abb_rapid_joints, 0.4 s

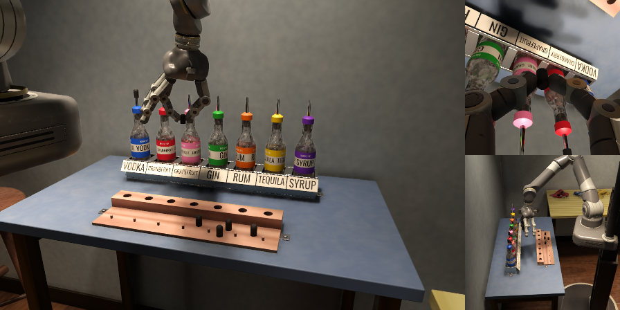R joints 61 43 70 122 -58 48 -109, 533 31 236, 12 21 -97, -68 73 8, 9, tips 0 -18 175, 30 99 175, 0 15 178, -30 101 174. Torso joints 875. Camera -139 -516 406, 82 48 -31, 51 -86 1
MoveAbsJ [60.7,42.9,70.4,122.4,-57.6,47.9,-109.2], vmax, fine, tool0;
g_MoveTo 9.4;
Set_thumb [0.0,-17.5,175.5];
Set_index [30.3,98.8,174.6];
Set_middle [0.0,15.2,177.6];
Set_ring [-30.3,100.6,173.9];
Set_torso [875.3];

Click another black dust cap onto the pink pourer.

MoveAbsJ [52.9,45.5,73.3,107.2,-56.9,63.2,-122.3], vmax, fine, tool0;
g_MoveTo 0.0;
Set_thumb [0.0,-9.9,172.7];
Set_index [30.3,95.4,175.8];
Set_middle [0.0,3.2,173.6];
Set_ring [-30.3,94.3,176.3];
